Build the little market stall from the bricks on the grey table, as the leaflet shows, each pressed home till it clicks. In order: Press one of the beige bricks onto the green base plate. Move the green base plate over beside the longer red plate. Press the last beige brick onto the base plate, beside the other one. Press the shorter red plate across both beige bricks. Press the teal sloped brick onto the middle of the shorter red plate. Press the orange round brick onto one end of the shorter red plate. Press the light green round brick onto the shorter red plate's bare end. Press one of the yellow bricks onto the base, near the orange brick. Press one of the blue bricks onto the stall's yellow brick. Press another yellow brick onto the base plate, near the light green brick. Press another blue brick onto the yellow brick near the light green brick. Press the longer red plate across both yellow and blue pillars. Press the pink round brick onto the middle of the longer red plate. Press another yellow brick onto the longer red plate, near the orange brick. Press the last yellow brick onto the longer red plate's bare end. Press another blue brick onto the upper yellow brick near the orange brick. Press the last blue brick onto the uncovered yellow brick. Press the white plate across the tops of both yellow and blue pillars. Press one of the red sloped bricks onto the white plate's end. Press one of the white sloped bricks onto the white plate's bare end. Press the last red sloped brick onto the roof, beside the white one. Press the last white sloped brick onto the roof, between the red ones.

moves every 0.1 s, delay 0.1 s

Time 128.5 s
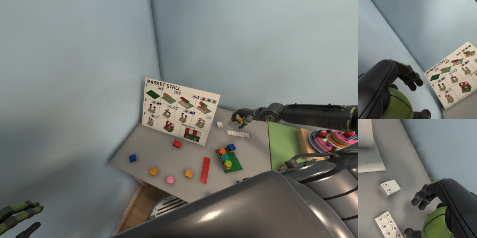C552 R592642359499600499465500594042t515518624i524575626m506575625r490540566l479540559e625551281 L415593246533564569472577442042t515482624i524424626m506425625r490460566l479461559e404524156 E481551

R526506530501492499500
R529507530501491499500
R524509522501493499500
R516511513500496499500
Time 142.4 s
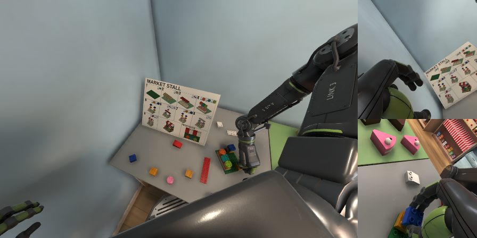C552 R579646298500600500522500403025t514526624i525565626m506567625r490543556l478542551e593528315 L415593246533564569472577442042t515482624i524424626m506425625r490460566l479461559e404524156 E481551

R498503502499508499500
R499504501
R500503500500502500500
hold
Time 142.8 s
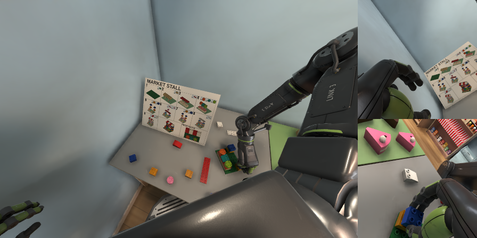C552 R579647298501600499515499401025t514525625i525565626m506567625r490543556l478542551e594529315 L415593246533564569472577442042t515482624i524424626m506425625r490460566l479461559e404524156 E481551

R500500501
hold
Rt506534487
hold
R500500500500499500500
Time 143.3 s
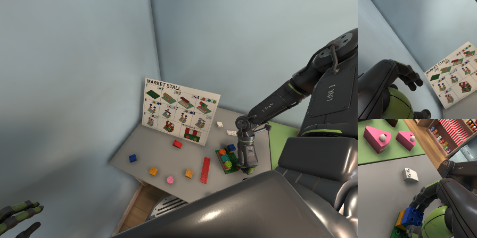C552 R579647298501600499515499401025t514525625i525565626m506567625r490543556l478542551e594530314 L415593246533564569472577442042t515482624i524424626m506425625r490460566l479461559e404524156 E481551

hold
R500501500
R500503500
R500506500
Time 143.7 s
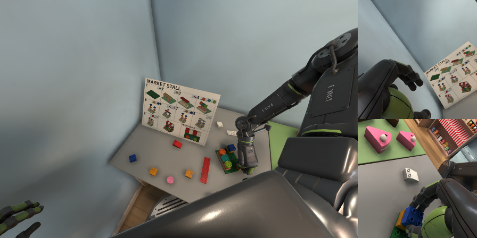C552 R579648298501600499516499401025t514525625i525565626m506566625r490543556l478542551e594530315 L415593246533564569472577442042t515482624i524424626m506425625r490460566l479461559e404524156 E481551

R500508501
R501508501t505535486i496481493
R501508501501500501500
Rt505536485m499483493
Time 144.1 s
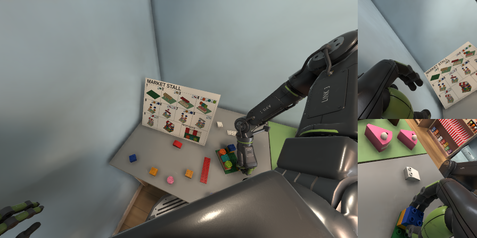C552 R579649298501600499516499401025t514525624i524565626m506566625r490543556l478542551e594531316 L415593246533564569472577442042t515482624i524424626m506425625r490460566l479461559e404524156 E481551

Rt505538484i497480493m499483493
R500504501t506540483i497479492m499482492
R500501501
R499501501
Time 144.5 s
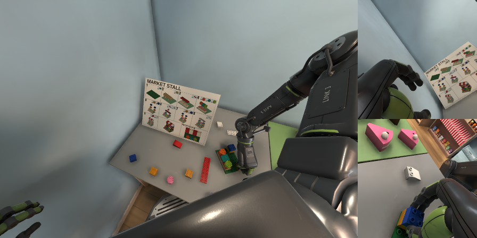C552 R579649298500600500516500401025t513525624i523565625m506566624r490543556l478542551e594531315 L415593246533564569472577442042t515482624i524424626m506425625r490460566l479461559e404525156 E481551

R499501501
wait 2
R500500501t503522494i499489497m500491497
R500499501t499500500i500499500m500499500
Rt500498500i500502500m500502500
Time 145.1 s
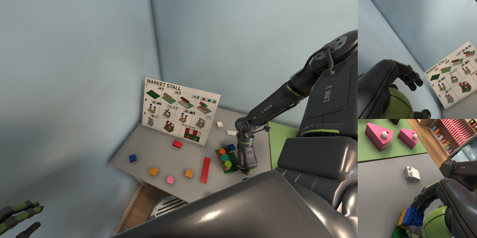C552 R579649298500600500516500401027t513524625i523565626m506566625r490543556l478542551e594531315 L415593246533564569472577442042t515482624i524424626m506425625r490460566l479461559e404524156 E481551

R500497500t500496500i500504500m500504500
R500488500t501492500i500510500m500510500r500499502l500499501
R500478500t502493499m500509500r500497503l501497503
R500472500t501497500m500504501r500499505l500499504
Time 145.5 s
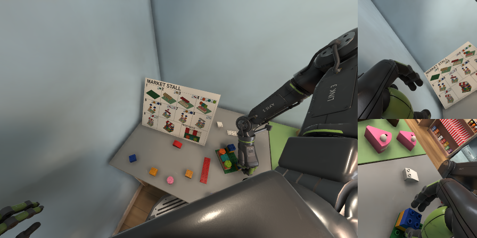C552 R579644298500600500516500401043t514517624i523574626m506575625r490542557l478541552e595526313 L415593246533564569472577442042t515482624i524424626m506425625r490460566l479461559e404524156 E481551

R500472500t501501500i501501500r500499503l500499503
R500482500m500499500r499501505l501499506
Rt500502500r500499505
R500499501t500501500r500499505
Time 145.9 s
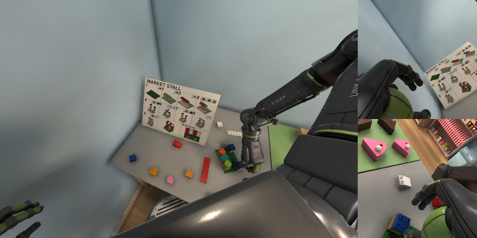C552 R579636298500600501516501401042t515518624i524575626m506575625r490541563l479539558e596520309 L415593246533564569472577442042t515482624i524424626m506425625r490460566l479461559e404524156 E481551

hold
hold
Rt500497501i499505501m500496498
Rt500488501i497515501m499481487
Rt500478500i494523500m499473471
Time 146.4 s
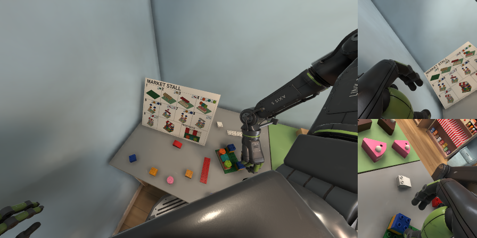C552 R579636298500600500516500401044t515516625i523578626m506573624r490540566l479539559e596520309 L415593246533564569472577442042t515482624i524424626m506425625r490460566l479461559e404524156 E481551

Rt500475498i493523498m501475456
Rt500481497i494516496m501487467
Ri498507498m501496483
Ri499504499m500499494
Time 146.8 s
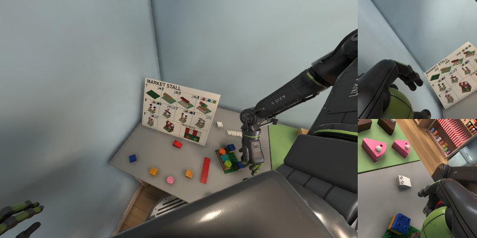C552 R579636298500600500516500401068t514490623i516602625m506544580r490540566l479539559e596520309 L415593246533564569472577442042t515482624i524424626m506425625r490460566l479461559e404524156 E481551

Rt501498500m500500495
hold
hold
hold
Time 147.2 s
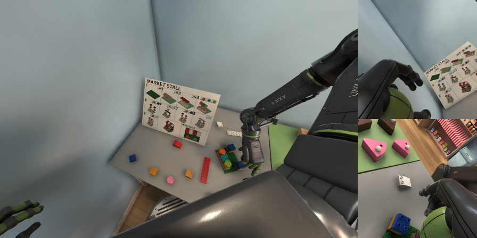C552 R579636298500600500516500401071t515487623i516604624m506544574r490540566l479539559e596520309 L415593246533564569472577442042t515482624i524424626m506425625r490460566l479461559e404524156 E481551

hold
R501500502500502499500
R502499504501507499500
R503499507501514498500e515504490
R503499510501521498500e523508484
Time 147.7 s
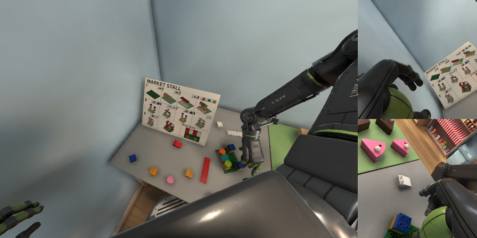C552 R580636299502600501508501400071t515487623i516604624m506544574r490540566l479539559e599521306 L415593246533564569472577442042t515482624i524424626m506425625r490460566l479461559e404524156 E481551

R503499513501527498500e528511479
R503499514500533498500e531515475
R500499513497537499500e533522472
R496500513494538502500e533528470
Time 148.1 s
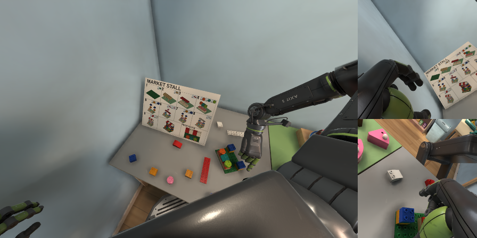C552 R581636304505600500464502407071t515487623i516604624m506544574r490540566l479539559e612528296 L415593246533564569472577442042t515482624i524424626m506425625r490460566l479461559e404524156 E481551

R492500512491538504500e529535472
R487500512488536506500e524541475
R483500512486533509500e519543477
R480499512485529510500e513543481
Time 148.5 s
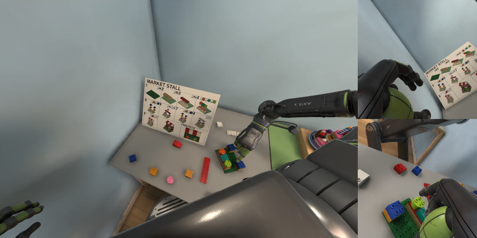C552 R576636308493599485420485441071t515487623i516604624m506544574r490540566l479539559e623545285 L415593246533564569472577442042t515482624i524424626m506425625r490460566l479461559e403524156 E481551

R479498511485524511500
R480497510486518511500
R483497509488514509500e500531495
R486497507491510507500e499521497
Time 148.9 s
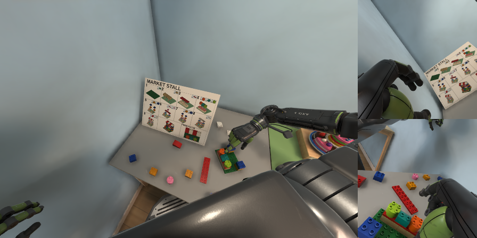C552 R567635312470590470411462477071t515487623i516604624m506544574r490540566l479539559e625561280 L415593246533564569472577442042t515482624i524424626m506425625r490460566l479461559e404524156 E481551

R491498505494505504500e499512498
R496499502497502502500
hold
hold
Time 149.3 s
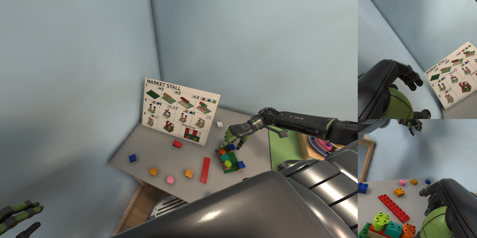C552 R564634313462586465411455487071t515487623i516604624m506544574r490540566l479539559e625564280 L415593246533564569472577442042t515482624i524424626m506425625r490460566l479461559e404524156 E481551

R498501488502503498500t499508501i499492501
R494503474503506496500t499512501i499488501
R491506460504509493500t500514501i500488500
R490508452506511491500t500511497
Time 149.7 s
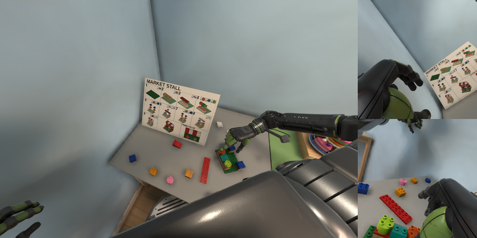C552 R562635306464588470409459490057t515497624i515593627m506544574r490540566l479539559e623545284 L415593246533564569472577442042t515482624i524424626m506425625r490460566l479461559e403524156 E481551

R486511450508515488500t500511491i500492489
R478514455509517486500t501513483i501489482
R470519475508517484500i501490484
R463522497506517483500t500508493i500494495
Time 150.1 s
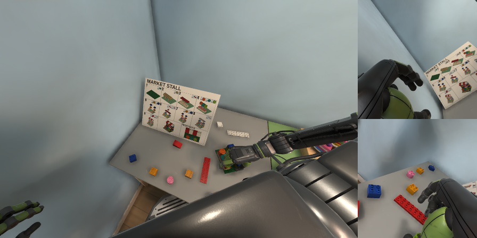C552 R557640288474596486403475505037t516511616i515581616m506544574r490540566l479539559e622535283 L415593246533564569472577442042t515482624i524424626m506425625r490460566l479461559e404524156 E481551

R460523513506517484500t499508498i500494500m500500499r500500499l500501499
R463522522506516484500t500504498i500497499m500500501r500500501l500501500
R471518523504511489500t500505498i501496497m500500499r500500499l500500499
R481515517t501499498i500501498m500500501r500500501l500500501
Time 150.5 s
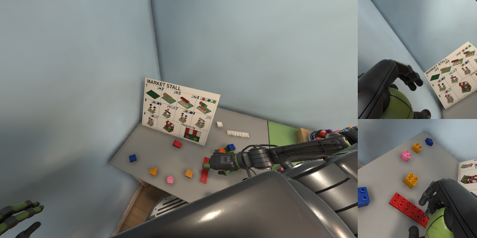C552 R539652292498600499405498530023t516521607i516574609m506544574r490540566l479540559e625563280 L415593247533564569472577442042t515482624i524424626m506425625r490460566l479461559e403525156 E481551

R491510509
R497503503
Rt500499500
hold
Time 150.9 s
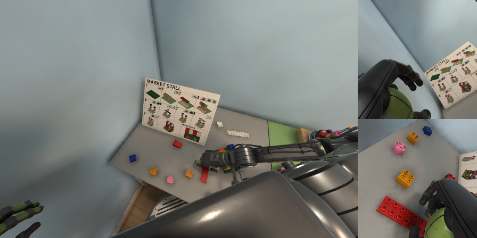C552 R536655295500600500405500532025t516520606i516575607m506544575r490540566l479539560e624569281 L415593246533564569472577442042t515482624i524424626m506425625r490460566l479461559e404524156 E481551

hold
hold
R501500502
R501501502
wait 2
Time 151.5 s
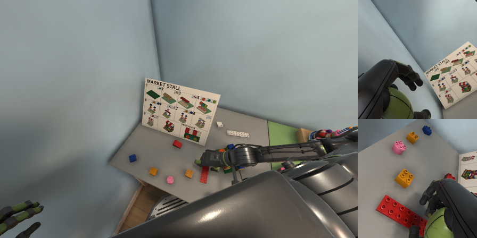C552 R536655295500600500405500532025t516519606i516575607m506544575r490540566l479539560e624569280 L415593246533564569472577442042t515482624i524424626m506425625r490460566l479461559e404524156 E481551

hold
R500507501
R501514500
R501516500
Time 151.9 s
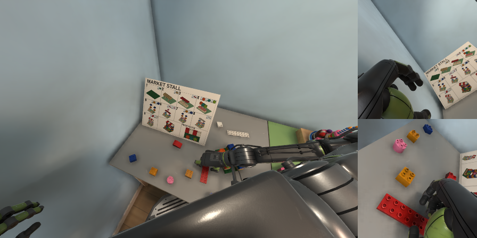C552 R536658295500600500405500532025t516519606i516575607m506544575r490540566l479539560e623571280 L415593246533564569472577442042t515482624i524424626m506425625r490460566l479461559e404524156 E481551

R500513501
R500508500
hold
hold
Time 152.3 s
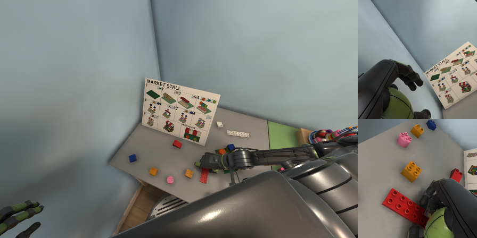C552 R537662295500600500405500532025t516519606i516575607m506544575r490540566l479539560e623573280 L415593246533564569472577442042t515482624i524424626m506425625r490460566l479461559e404524156 E481551

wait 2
Rt501505500i501494500
Rt501511500i501488500
Ri501488500
Rt501508500i501495500
Rt500498499i501499498m500500499r500500499
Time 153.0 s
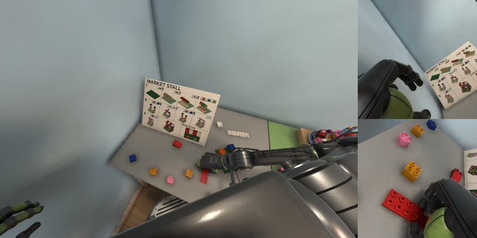C552 R537662295500600500405500532015t517525607i517567609m506544575r490540566l479539560e623573280 L415593246533564569472577442042t515482624i524424626m506425625r490460566l479461559e404524156 E481551

Rt500500498i501496497m500500497r500500497l500500498
Rt500501498i501495497l501500497
Rt500503499m500500497r500500497
R499500501t500505499i500495499m500500497r500500497l501501497
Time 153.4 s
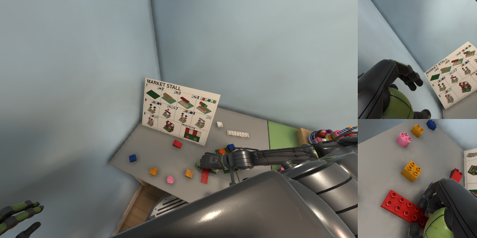C552 R537662295500600500405500532016t517524606i518567607m506544572r490540564l479539558e623573280 L415593246533564569472577442042t515482624i524424626m506425625r490460566l479461559e404525156 E481551

R499501501m500500497r500500497
Rm500500497r500500497l500500498
R500501501i501494498m500500497r500500497l500500498
hold
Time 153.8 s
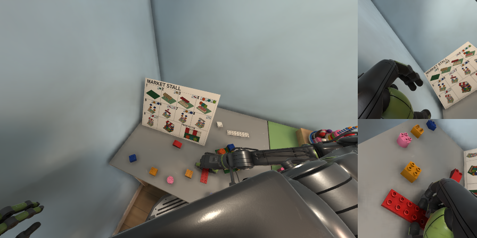C552 R536662295500600500405500532016t517525607i517567608m506544568r490540560l479540555e623573280 L415593247533564569472577442042t515482624i524424626m506425625r490460566l479461559e404525156 E481551

R500498501m500500497r500501497l500501498
R500489501
R501478501m500500497l500501498
R508469503499498500500
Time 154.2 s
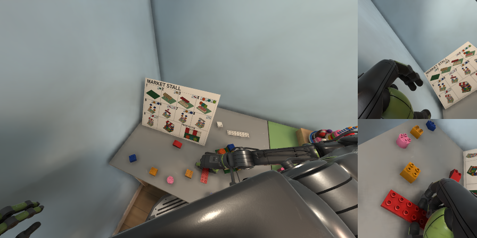C552 R537659295500600500405500532015t517525607i517567608m506544565r490541557l479541552e624570280 L415593246533564569472577442042t515482624i524424626m506425625r490460566l479461559e404524156 E481551

R515466506499495500500m500501498r499501499
R517475507500493500500
R517486507500493500500
R517492507500493500500r500502499
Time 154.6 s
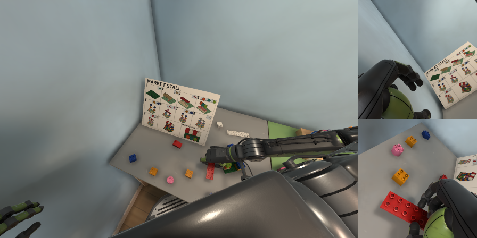C552 R542647297500600500403500526016t517525607i517567608m506545563r490541557l478541551e625556280 L415593246533564569472577442042t515482624i524424626m506425625r490460566l479461559e404524156 E481551

R517492507500493500500
R516492507500494500500
R516493507499494500500
R515495507499494500500
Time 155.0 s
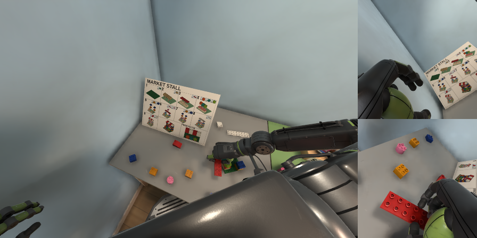C552 R550643300500600500401500515016t517525607i517567608m506545563r490543556l478541551e625542280 L415593246533564569472577442042t515482624i524424626m506425625r490460566l479461559e404524156 E481551

R515495508500494500500
R515495507500493500500
R515495506500493500500
R516496507500493500500
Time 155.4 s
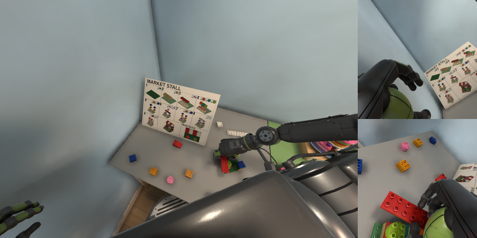C552 R557641303500600500400500505016t517525607i517567608m506545563r490543556l478541551e625539278 L415593246533564569472577442042t515482624i524424626m506425625r490460566l479461559e404524156 E481551

R526496511500490500500
R537497516500485500500
R536503516500485500500
R528513512500488500500
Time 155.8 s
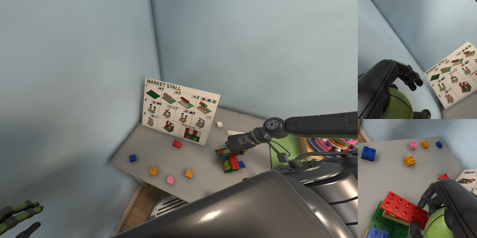C552 R570640308500600500401500488016t517525607i517567608m506545563r490543556l478541551e626539275 L415593246533564569472577442042t515482624i524424626m506425625r490460566l479461559e404524156 E481551

R516519507
R505519503500498499500
R500512501
hold
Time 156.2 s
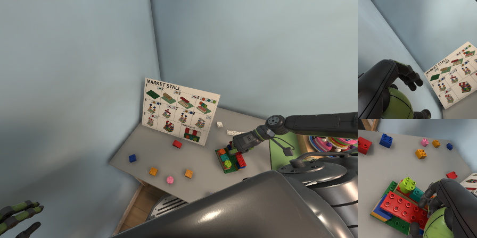C552 R576647310500600499402500480016t517525607i517567608m506545563r490543556l478541551e626545277 L415593246533564569472577442042t515482624i524424626m506425625r490460566l479461559e403524156 E481551

R500500500500500500500
hold
hold
R499499501
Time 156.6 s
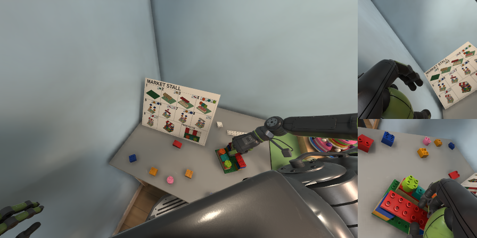C552 R576648310500600500402500480016t517525607i517567608m506545563r490543556l478541551e626545277 L415593246533564569472577442042t515482624i524424626m506425625r490460566l479461559e404524156 E481551

hold
R499500501499500498500
R499501501496500495500
R499503500495500495500
R500504501
